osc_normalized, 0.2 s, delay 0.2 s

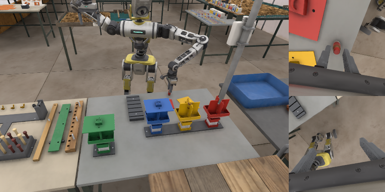R 301 -300 1317, 0 0 -100, 0 -100 0, 110. L 341 292 855, 0 0 -100, -96 -29 0, 32. Base. Camera 1473 197 1651, -79 -7 -61, -12 99 3

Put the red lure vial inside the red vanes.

[0.000, 0.000, 0.000, 0.000, 0.000, 0.000, -1.00, 0.000, 0.000, 0.000, 0.000, 0.000, 0.000, 0.80, 0.000, 0.000, 0.000]
